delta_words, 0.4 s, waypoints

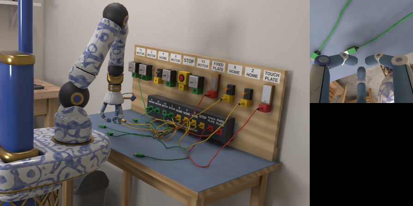R -157 509 1747, 0 100 0, -25 0 -97, 17, tips 0 -17 132, 15 8 133, -14 8 132. Base. Camera 582, 2 23 97, 100 -7 0

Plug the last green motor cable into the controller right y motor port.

R right 6 down 71 away 1 cw 9 open 1t500499500i500500500m500500500 B500500500
